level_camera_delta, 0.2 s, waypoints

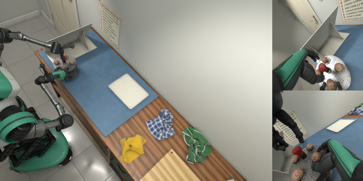R -408 1197 876, 0 48 88, 100 0 0, 29, tips 14 16 124, 15 77 126, 6 43 74, -10 40 66, -22 39 59. L -413 1108 933, -1 100 4, 33 4 -94, 56, tips 15 -12 124, 24 -82 126, 6 -83 125, -10 -40 66, -21 -39 60. Base. Camera 1354, 11 85 51, 99 -13 0

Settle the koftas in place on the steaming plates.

R502500500500500500499t500501500m500500500r500500500l500500500 L500500500t500500500m500500500r500500500l500500500 B500500500
